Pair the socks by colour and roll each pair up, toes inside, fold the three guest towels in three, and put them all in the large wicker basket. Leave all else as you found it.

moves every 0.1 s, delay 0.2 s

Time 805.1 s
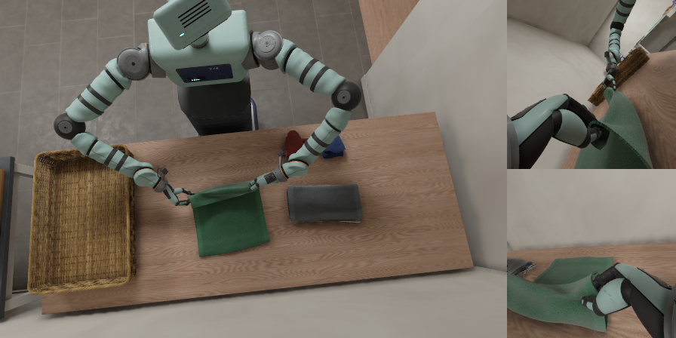C578 R437778282580558516514509401000t513536603i518546605m503545604e345717335 L500771290452584477576554537000t514465603i517452605m503454604e572701354

R501505492504498503500 L502509490500501499500
R502505492504498503500 L502509490
R502505493504499502500 L502509490
R501506494504499502500 L502510491500501500500
R501507494504498502500 L502511491500502500500
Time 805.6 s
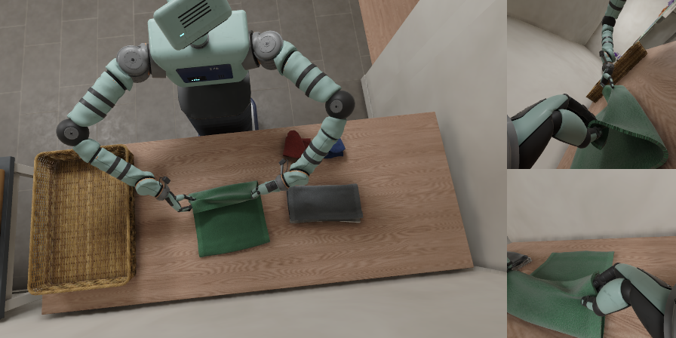C578 R438782277577559523517517403000t513535603i518546605m503545604e353711328 L501777283452585477577553536000t514465603i517452605m503454604e568705349

R501507494505498502500 L501511491
R501506495505498502500 L501511493499501500500
R501505496504499502500 L501509495499501500500
R500503498502499502500 L501506497500501499500
R500500499 L500502499
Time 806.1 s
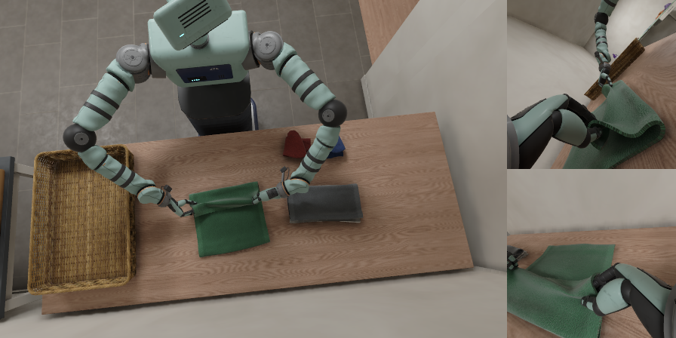C578 R438786274574559531519526405000t513535603i518546605m503545604e362707322 L502784279451584479577554534000t514465603i517452605m503454604e563711344

R500499501
hold
hold
L500499501
R500499501501500500500 L500499501499500500500
R500500501503500500500 L500499502496498499500
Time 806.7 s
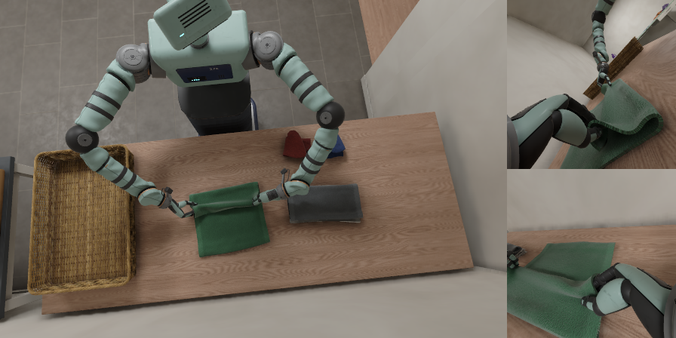C578 R438787273573560532519527406000t513535603i518546605m503545604e363706321 L502785278452585479578553533000t514465603i517452605m503454604e562712344

R500500501505500501500 L500500502492495497500
R501501501508500501500 L499501502489493496500
R501502501509500501500 L499502502487492496500
R500501501506500501500 L499501502490493496500
R500500501504500501500t502515494 L499500502493495497500e505511507
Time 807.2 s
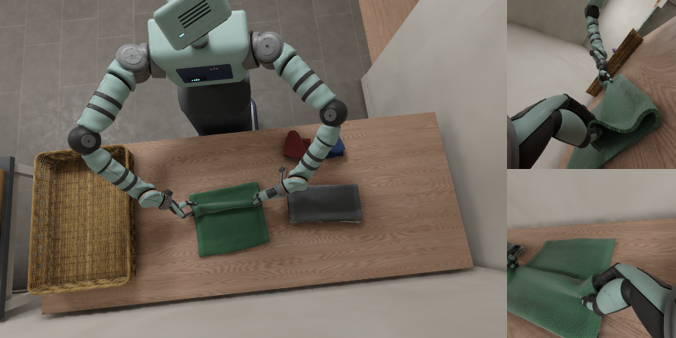C578 R438788273573557538519536409000t513535603i518546605m503545604e370703319 L502786278458583464578554533000t514465603i517452605m503454604e568717349

R499501501t501510496i499492497m500498499 L499500501
R499501500t500500499i499499500m500502501
R499500499499500500500t500494501i500503500m500504501 L498499500t500491497i501508497m500501499
R499499498498500500500t500493501i500504500m500505501 L497499500t499502500i501501499m500497500
R499499498498500500500t500491501i500506500m500507501 L497499501t499508501i501497500m500494501
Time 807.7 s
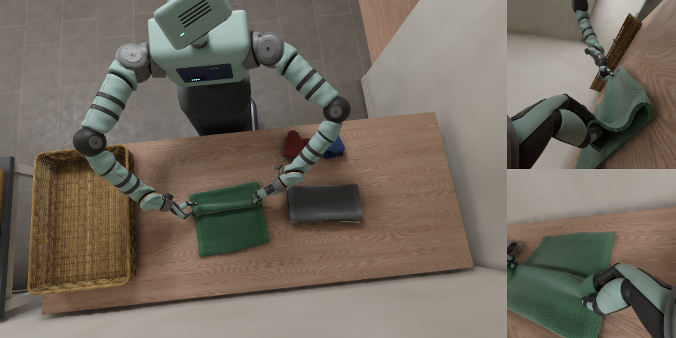C578 R438789273572556541519541411000t513534603i518547605m503546604e372703318 L502786278463581455578554533000t514465603i517452605m503454604e570720352

R498499498498500499500t500494501m501506501 L498498501t498509501i500497500
R496499498497500499500t500495500i500505500m501508501 L500498499501500500500t499511502i500494501m500494502
R494499498497500500500m501507501 L503498498502500500500t499506501m500496501
R491498497496500500500t500497500i500504500m500509500 L506498496503500499500t500504500i500496500m500496500
R488496497495500499500t500497500 L509498495504500499500t500502500
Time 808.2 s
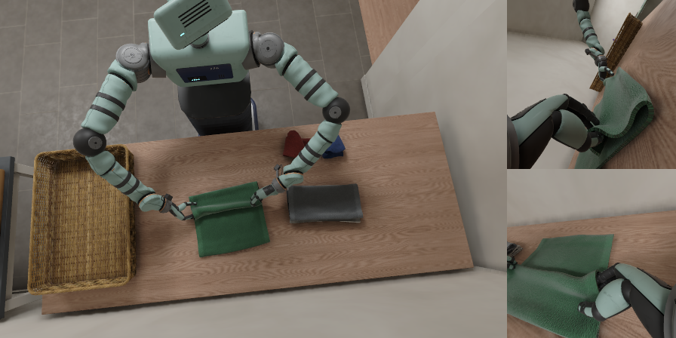C578 R437789271573557538519537409016t513525604i518554605m504554605e370705319 L501786277463582456578553533015t513475604i518447605m503447605e569719351

R487495499495500499500t500497500i500503500m499507500 L509496496505500499500t500502500i500497500m500497500
R487494500494500500500t500497500i500503500m499505500 L509494497506499499500t500503500i500497500m500497500
R487492502493499502500i500502500m499500500 L511493499506498499500
R488490503492499503500t500497500i500502500m500498500 L512491500506498499500t500503500i500497500m500497500
R491488503492499504500m500497500 L509490500506497499500
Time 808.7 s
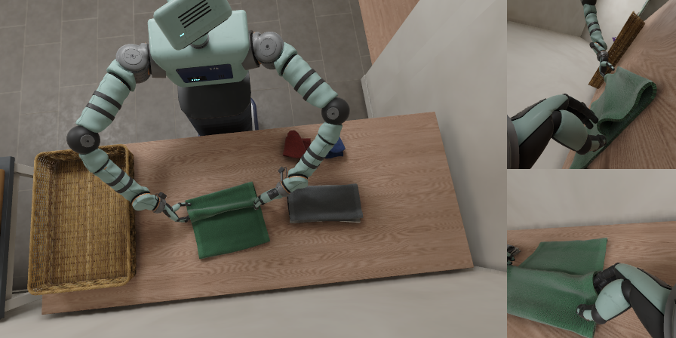C578 R431787270572561533520528406027t513521604i518558605m503563605e362705322 L507785274465586463578549539023t512478604i518443605m503443605e567712348

R495487504492498505500t500497500i500502500m500499500 L505489500506495499500t500503500i500497500m500497500
R499486505491498507500 L501487503505493498500
R502484507490498508500t500497500i500503500m500502500 L498484505505492498500t500503500i500497500m500497500
R504481509490497510500i500502500 L495482508506490499500m500498500
R505480510490497511500t500497500i500503500m500503500 L493481510506488499500t500503500i500497500m500498500
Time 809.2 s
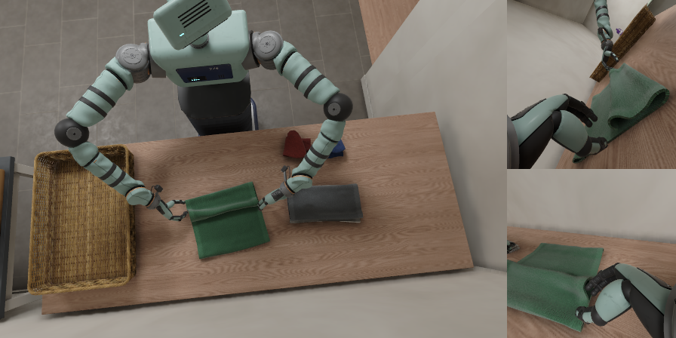C578 R427781271565572524520514403030t512518604i518561605m503561605e357699326 L510780275470590470575542551030t512482604i518439605m503439605e568703349

R507481512490497511500 L491482512505486499500
R508482512490498512500t500497500i500502500m500502500 L490483514505486499500t501503500i500498500m500498500
R509484511490498512500e514477499 L492486515505486499500
R508489511491498511500i500502500m500501500e515480498 L492489513504485499500i500499500m500498500
R507493510492498510500m500501500e513488497 L492493511503485498500t500501500
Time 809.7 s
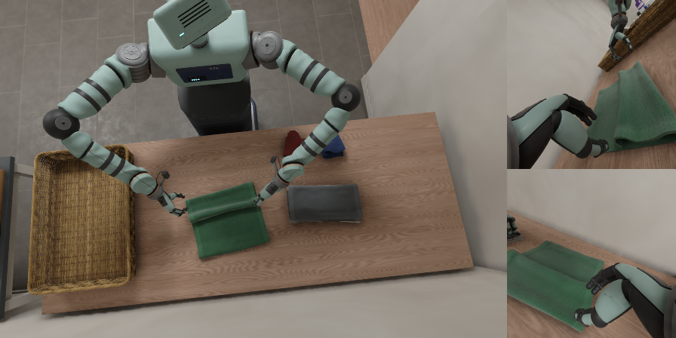C578 R430772276547588510523499403037t512515604i518564605m503564605e359686328 L506771281478594474560534572037t512485604i518436605m503436605e576710359

R507497509493499510500t501499500m500501500e511493496 L491496510502486498500t500502500i500498500m500498500
R507499509493499509500m500501500e510498495 L490498511502486499500i500499500m500499500
R508500509493499508500t500498500i500501500m500501500e509503494 L490501512502486499500i500498500m500499500
R508500509493500508500m500501500e510501494 L490502511502486499500i500499500
R509501509494500508500i500501500m500501500e515503492 L489503511503486499500t500501500m500499500
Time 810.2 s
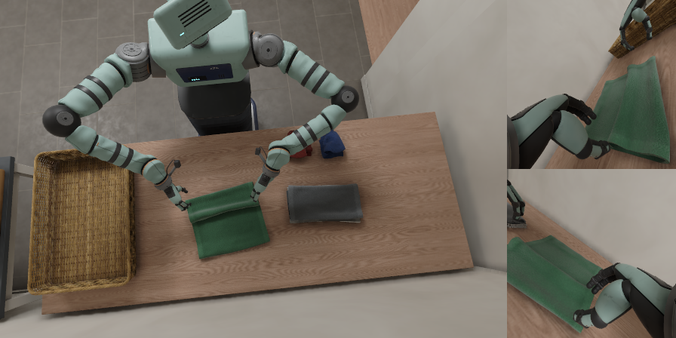C578 R434771281529596497527489404040t513513604i518566605m503566605e364682326 L501769287488596474538528588041t513487604i518434605m503434605e576719359

R509504508494500508500t500499500i500501500m500501500e514507491 L489505511503486499500
R509505507494500508500m500501500e513509491 L489506511502486499500t500501500i500499500m500499500
R509507508495500508500e514509490 L488509512502485499500
R509508507495500507500e517509490 L488510512502486499500
R508507506496499505500e516507492 L490509510501489499500
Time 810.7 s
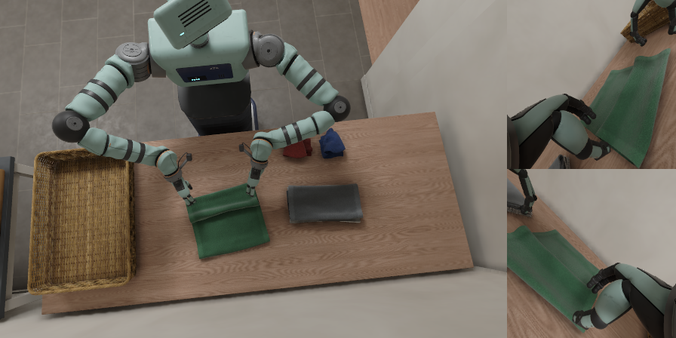C578 R438773284514598485530482406042t513512604i518567605m503567605e371685322 L496773293496597477513524596043t513488604i518433605m503433605e569727352

R506505505497499503500 L493506507501492500500
R503502503499500502500 L497502504
hold
L500499501
hold
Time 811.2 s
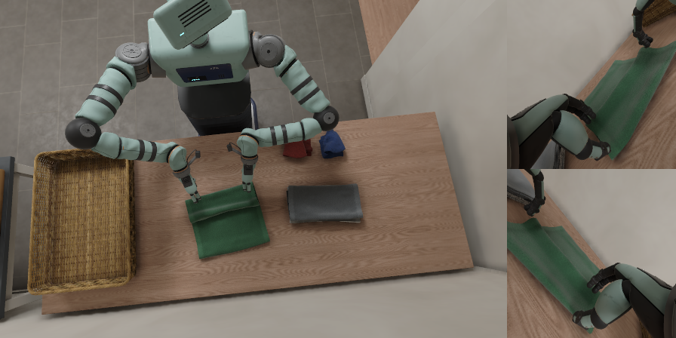C578 R441777286507598480532479407043t513512604i518567605m503567605e377687320 L492777296499598479498521598043t513488604i518433605m503433605e564732349

R499499500t500499500i500501500m500501500 L499499500t500501500m500499500
R497501498500499500500 L497501500500499499500
R495504495501498500500i500502500 L494503499501498499500i500499500
R494507491502497500500t500499500i500501500m500501500 L490506498502497500500t500501500m500499500
R493508490502496501500 L489508498502496500500
R493509492501497501500 L491509498502496499500
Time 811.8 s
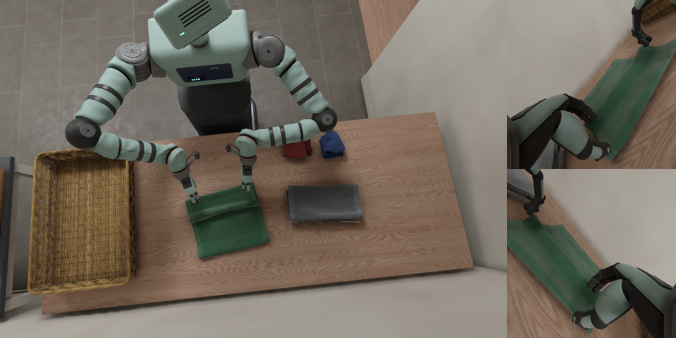C578 R440778284507598482534481408044t512511604i518568605m503568605e375689320 L490778296500598480497520598044t513489604i518432605m503432605e561734347

R494509494500498501500 L493509499
R497509497500498500500 L496509501501499500500
R499510500t500502500i500499500 L499510501500499500500t500498500i500501500
R500511501499500499500t500501500m500499500 L500511501499500500500t500499500m500501500
R500511502498500499500t500502500i500497500m500497500e504514496 L500511502498500500500t500498500i500502500m500503500
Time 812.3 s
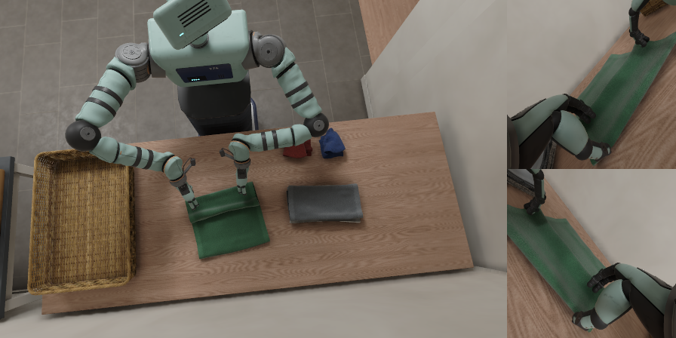C578 R437784280507598484538483409045t512510604i518568605m503569605e374693319 L487784295502598483492517598045t513490604i518432605m503431605e556739345

R500510502498500499500t500505500m500498500 L500509502498500500500t500495500i500503500m500502500e499504501
R500507501t500503500m500498500 L500507501498500500500t500497500m500502500
R500503501499500500500i500498500 L500503500t500497500
R500501501t501507499i500495499m500497499 L500501501t500493499i500505499m500504499
R501500499t500499500i500499500m500498500 L500500500t500497500i500503500m500504500
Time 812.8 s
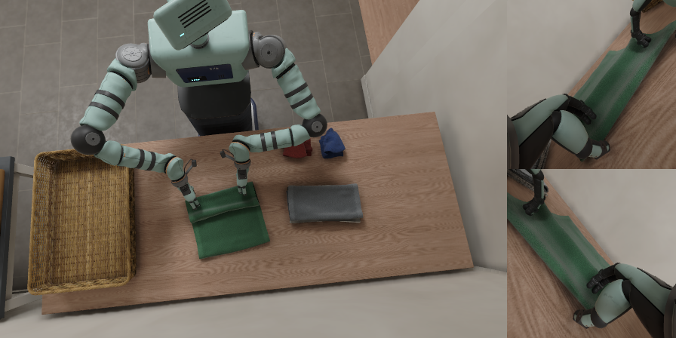C578 R437790280508598482538480410039t513514604i518566605m503566605e374698318 L487790295502598480492520598039t513486604i518435605m503434605e555742346

Rt500504500i500497500m500498500 L500500498t500496500i500503500m500502500
R501499499t500500501m500498501 L500499498t500500501m500501501
R501499498499500500500t500503500i500496500m500495500 L501499498499500500500t500497500i500504500m500505500
R501499498498500499500t500504500i500496500m500495500 L501499498498500500500t500497500i500504500
R501499498497500499500i500496500m500495500 L500500498497500500500t500495500i500504500m500505500
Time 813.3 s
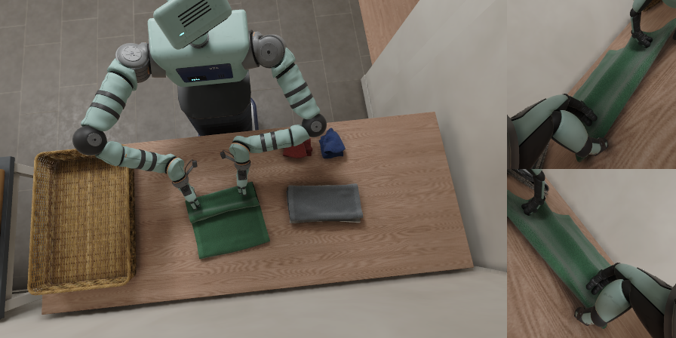C578 R438791279508598481538480410032t513517604i518562605m503563605e375699318 L487791294502598480492520598031t513482605i518439605m503437605e555742346

R501499498495500498500t500504500i500496500m500495500 L500499498495500499500t500498500
R501499499493500497500t500503500i500496500m500495500 L500499499493500499500t500494499i500503500m500502500
R500499500493501497500t500503500i500496500m500495500 L500500500491500500500t501488497i499507499m500504499
R500499500493500497500t500504500i500496500m500495500 L500500501491500500500t501484495i499510497m500506498
R500499501493500497500i500496500 L500499501493500499500t501486496
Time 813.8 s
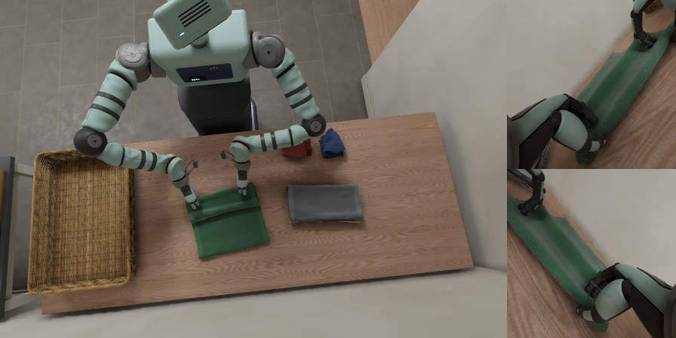C578 R438791278511596473537471412021t513522604i518556605m503555605e372704318 L487791292503596471492529595020t513477604i518444605m503443605e555744348

R500499501493500497500t500504500i500496500m500496500 L499498501494500499500i500506498m500505499
R500499501494500497500t499504500i500496500m500497500 L499498501493500500500
R500499501494500497500t499504500i500496500m500495500 L500499501494500500500t500494498i500506499e500502500
R500499501494500498500t500504500i500496500 L501500501494500499500m500502500
R499500502495500498500t500505500i500495500m500494500 L500499501494500499500t500493498i500507498m500503499
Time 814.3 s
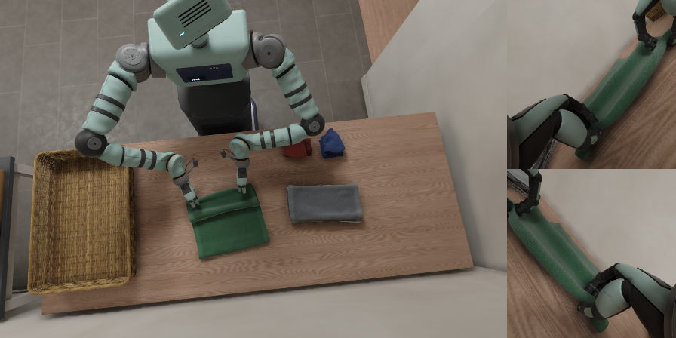C578 R439791278517591462535458416010t513527604i518550605m503550606e369710319 L487791292504591458492542591003t514466602i517450604m503449604e555747349

R500500502496500498500t500505500i500495500m500494499 L500499502496500500500i500507498
R500500501t500506500i500494500m500493499 L500499501498500500500t500492497i500508498m500503499
R500500500499500500500t500501499i500493499m500493499 Lt500492497
Ri500492498m500496499
Rt500508498i499494498m501496498 Lt500491497m501503499
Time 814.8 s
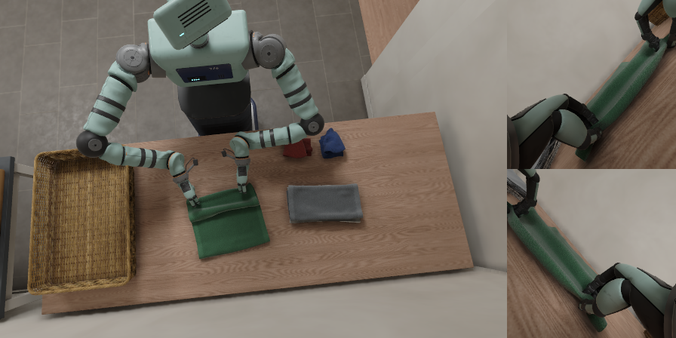C578 R438790278519587455534451419004t513529606i518546607m503545607e367714320 L487791292504588452493548587002t514466602i518451604m503451604e555748350

Rt500515496i498491497m501495497 L500499501i499508497
Rt501522493i498488495m501493496
Rt501522492 Lt500490496i499509497m500504499
hold
hold
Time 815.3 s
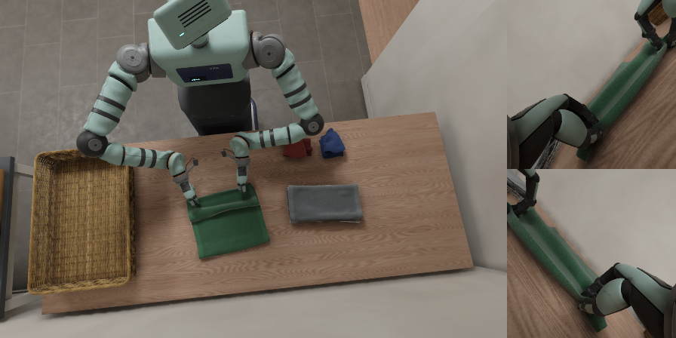C578 R438791278519587455534451419001t514530605i519544606m503544606e367714320 L487791292504588452493548587002t514466602i517451605m504451604e555748350

R500496501 L501496500499500500500
R500493501 L501492500
R501489500 L501488500500501500500
R501485500 L500485500
R500484500499501500500 L500484500499501500500e503490496
R500483499 L501483500e503488496
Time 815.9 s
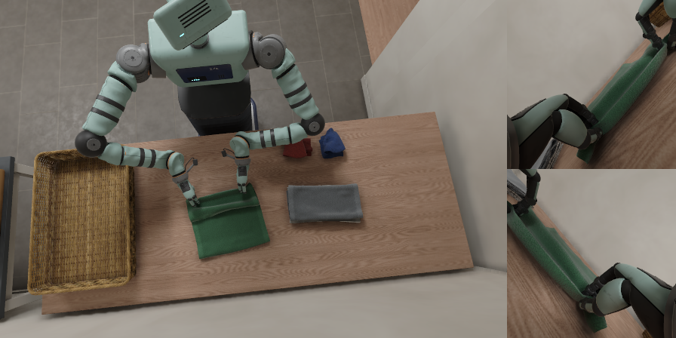C578 R439787277519587455534451419001t514530605i519544606m504543606e366711320 L487787291504587452494549587002t514466603i517451605m504452604e556747349

R500483498 L501482498499501500500
R500483498 L501483498499502500500
R501482498499501500500 L501483498
R501482498499501499500 L501482497499501500500
R501481497e500488501 L501481496498501500500
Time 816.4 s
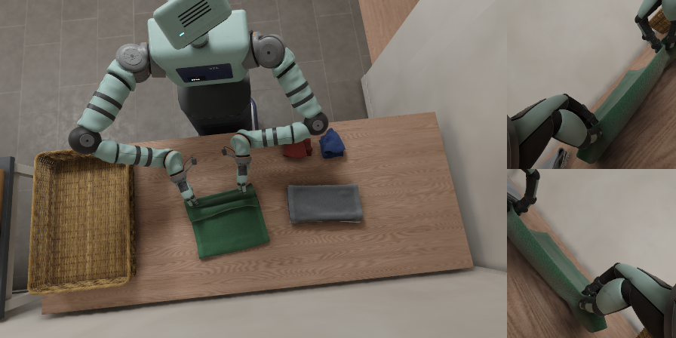C578 R439779276518587454533451420001t514530605i519544606m504543606e365705321 L487779290503587450496550587002t514466603i517451605m504452604e558741348

R500481497498500500500e501487501 L501481496498502500500
R501481496497501500500e500489501 L502480494498502500500
R501480495498501499500e499490502 L503480493497502500500t500489496
R501480494498500499500e499490502 L503480492497502500500
R502479493497500499500e501491501 L502479491497502500500i500510496
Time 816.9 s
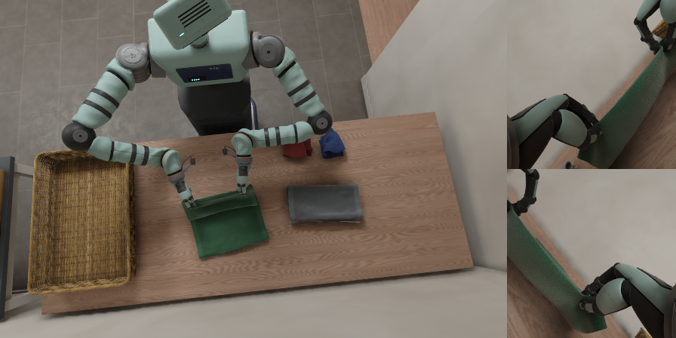C578 R439769273519585451531448421001t514530605i519544606m504543606e364699322 L488769287501585447498553585002t514466603i517451605m504452604e560735347

R502479492497501499500e500492501 L502479490497502500500e504484497
R502479492497501499500e500492502 L503479489497503500500m500504498e504482498
R502478492496500499500e501491502 L503478489496503500500e505484499
R502479493496500499500e501492501 L503478490496502501500e504487499
R502478492496501498500e502493501 L504478489497502501500
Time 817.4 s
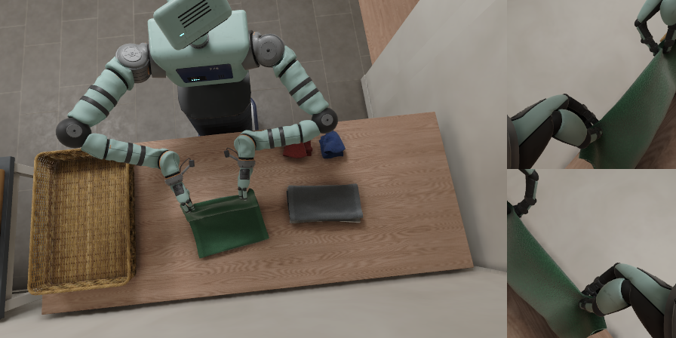C578 R440758269520582447529443423001t514530605i519544606m504543606e364693323 L490758280499582443502557582001t514465603i517451605m503452604e563726346

R501479491497501498500 L503479488497503500500
R501479491497501499500 L503479489496503500500
R502479492496501499500 L503479489496502500500
R502478492 L503479489497502500500
R502479491497500499500e503491501 L503478489497502500500
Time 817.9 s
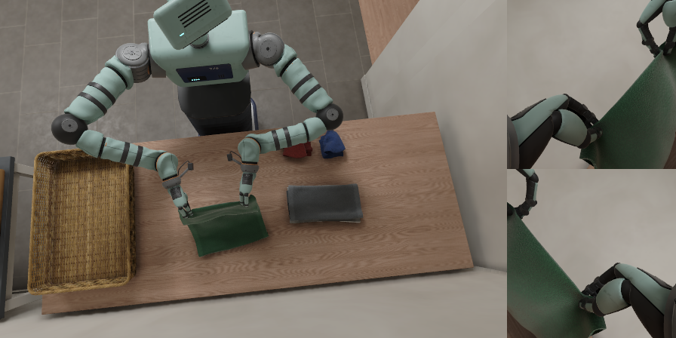C578 R442747263521578442527438426001t514530605i519544606m504543606e364689324 L491746273495578437506563578001t514465603i518451605m503452604e565719346

R502479492497501499500e504491501 L503479489497502501500
R502479492497501499500e503492501 L503479489497503501500
R502479491497501499500e504495500 L503479489497503500500
R503479491497501499500e504494500 L503478489496502500500
R502479491497500499500e505494500 L503479489497502500500
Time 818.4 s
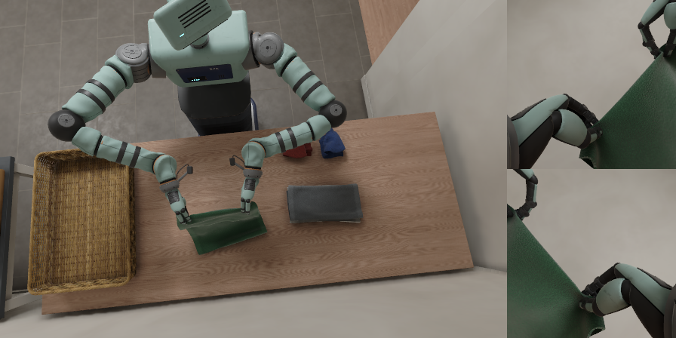C578 R443736258522575437525434429000t514531605i519544606m504543606e365684325 L493735266492574434509567574001t514465603i518451605m503452604e566713346

R502479491497500499500e505494500 L503479488497502501500
R502479490497501499500 L503480488497502501500
R503478490497501499500 L504478488497502500500
R503479490497501499500 L504479488497503500500e498489499
R502479490497501499500 L503479487496503501500e497490498
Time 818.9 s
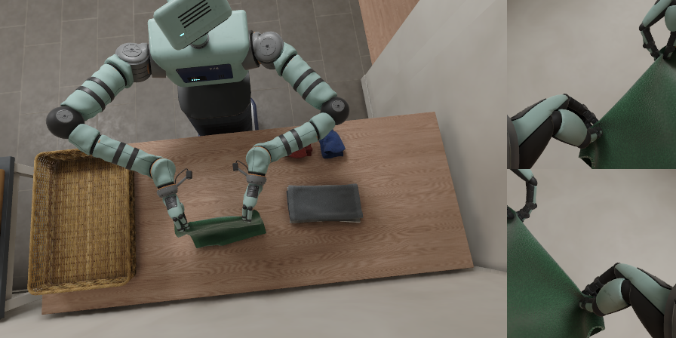C578 R445725251523571433523430433000t514531605i519544606m504543606e367681326 L495724259489571430511571570001t514465603i518451605m503452604e565708346

R502479490497501499500 L503478487496502501500t500490496
R503479489497501499500 L504478487497502501500
R503478489496501499500e510495498 L504479487497502501500
R502479489496501499500 L503479487497502500500
R502483491 L502483490498502500500
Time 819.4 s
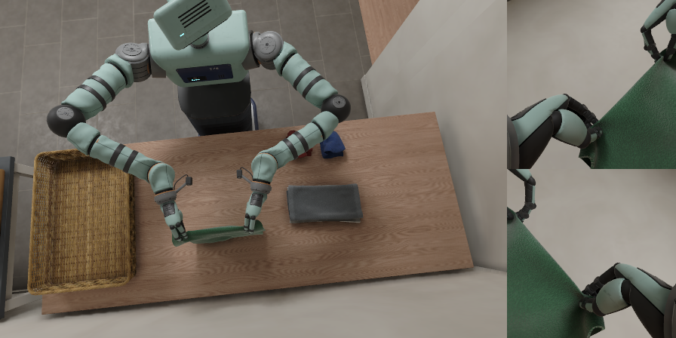C578 R446714244523567429520426436000t514531605i519544606m504543606e371677326 L497713251485566427513575565001t515465603i518451605m503452604e564703346

R502487495 L502487494498501501500
R500492499499501500500 L501492498
L500496500
R500498501499500500500
hold
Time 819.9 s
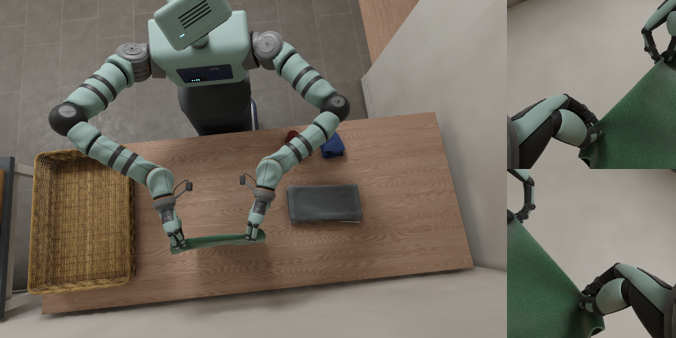C578 R447707241522565427519424438000t514531605i519544606m504543606e372676326 L498707246482564425514577562001t515465603i518451605m503452604e563701345

R499499501
hold
hold
hold
hold
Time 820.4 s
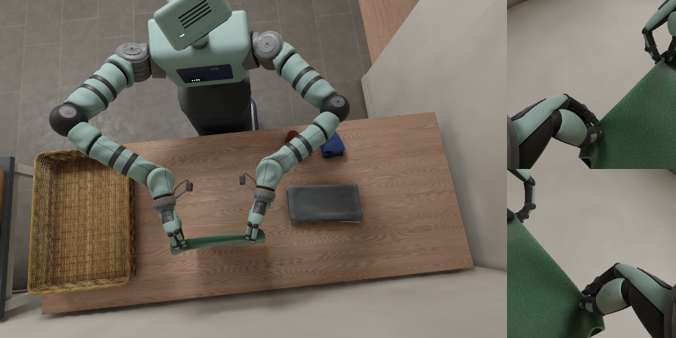C578 R447708240522564427519423439000t514531605i519544606m504543606e372676325 L498707246483564425514577562001t515465603i518451605m503452604e563701345

hold
hold
hold
hold
hold
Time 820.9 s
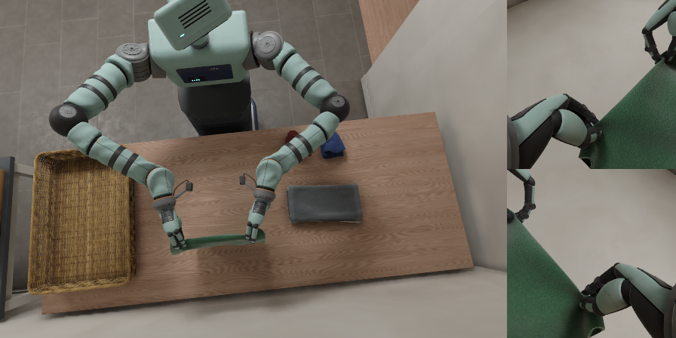C578 R447708240522564427519423439000t514531605i519544606m504543606e372676325 L498707246483564425514577562001t515465603i518451605m503452604e563701345

hold
hold
hold
hold
hold
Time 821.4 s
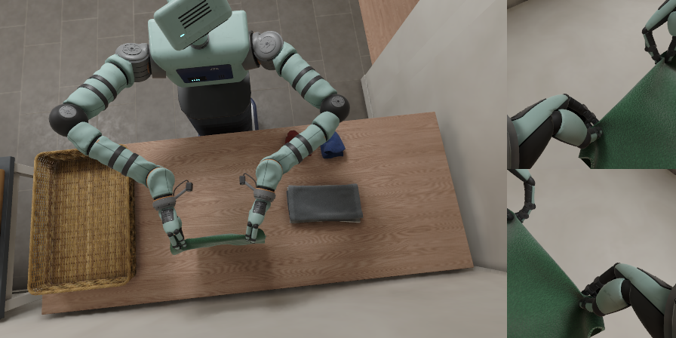C578 R447708240522564427519423439000t514531605i519544606m504543606e372676325 L498707246483564425514577562001t515465603i518451605m503452604e563701345

hold
hold
hold
hold
hold
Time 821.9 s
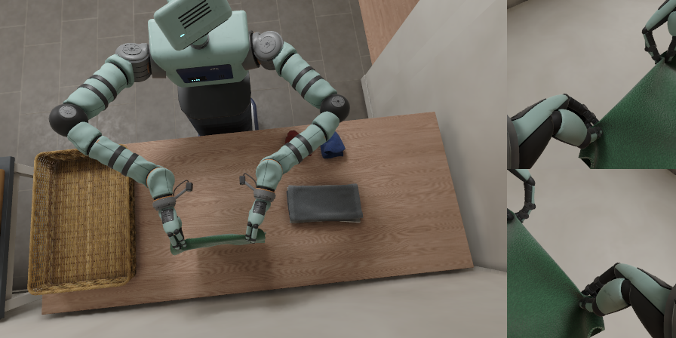C578 R447708240522564427519423439000t514531605i519544606m504543606e372676325 L498707246483564425514577562001t515465603i518451605m503452604e563701345

hold
hold
hold
R500498496 L500498496
R501499490499500499500 L501499489499500500500
